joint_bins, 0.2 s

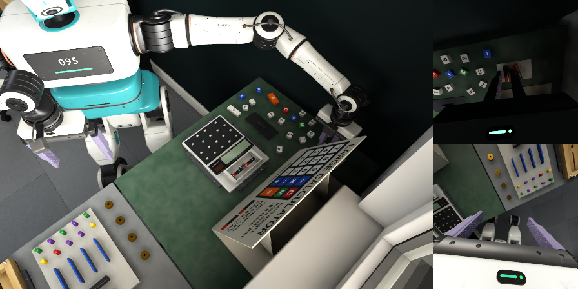R joints 110 12 -85 97 -69 96 -93, 373 8 254, 0 0 -100, 0 -100 0, 128. L joints 107 84 -132 48 -71 73 83, 307 745 25, 0 0 -100, 84 54 0, 23. Torso joints 293. Base. Camera 781 333 905, -52 4 -85, 13 99 -3

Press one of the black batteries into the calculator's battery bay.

128 128 127 128 128 127 128 255 96 129 163 127 123 129 128 47 128 128 128 128
